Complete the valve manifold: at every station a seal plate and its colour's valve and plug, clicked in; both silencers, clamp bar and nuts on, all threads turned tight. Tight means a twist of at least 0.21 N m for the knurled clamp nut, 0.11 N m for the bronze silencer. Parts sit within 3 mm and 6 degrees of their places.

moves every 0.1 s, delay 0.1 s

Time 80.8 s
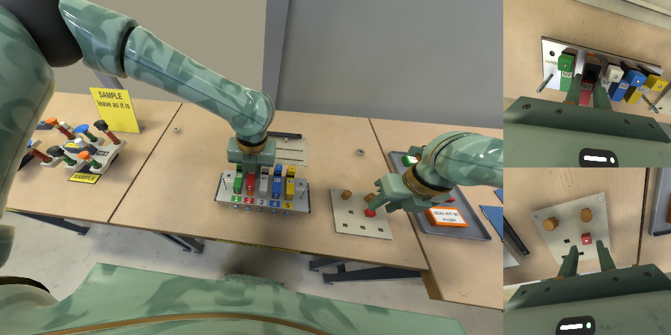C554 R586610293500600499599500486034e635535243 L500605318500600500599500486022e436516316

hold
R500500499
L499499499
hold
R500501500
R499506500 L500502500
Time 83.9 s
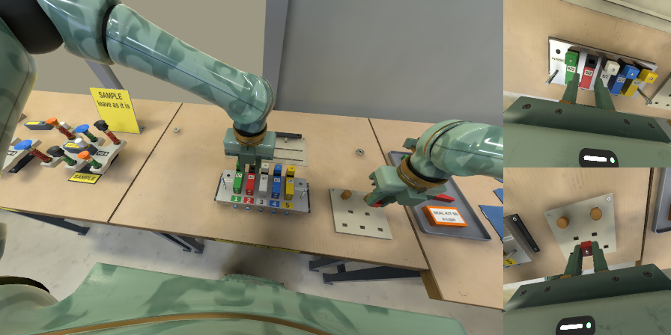C554 R577601296500600499599499485019e631531251 L496595319499600500599501485029e431509313

R453476516e474477546 L465487507
R451481517 L463491507
R451484517 L462494508
R450487517 L462495508
R449489517 L462495508
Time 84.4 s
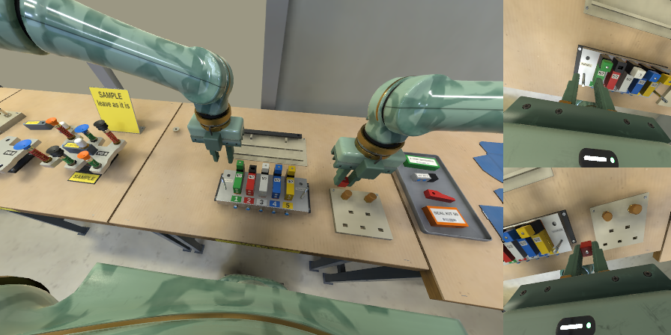C554 R549590306501600499599499485019e615520275 L475590323500600500599500485029e412508308

R449491517 L462496508
R449493517 L462497508
R449496518 L462497508
R449498518500499501500 L462498508
R449502518 L462499508
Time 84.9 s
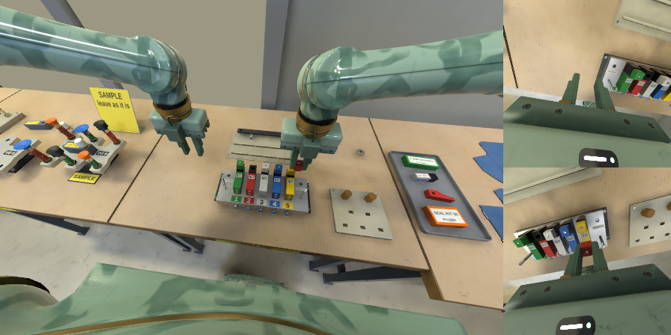C554 R524588315501600498599498485019e590516292 L457589328500600500599500485029e394511299

R450506518 L462500509
R453511516 L462501509
R461517514 L463504508e477518483
R474521510 L470507506e482518487
R488521506 L483511504
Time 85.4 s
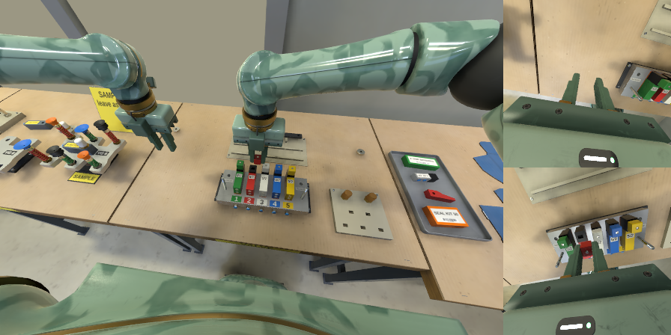C554 R502595322501600498599499486019e568522300 L438591332500600500599500485029e382519290

R497516503 L493511501
R501510500 L499508499
L500503500500500500500
hold
R501500500
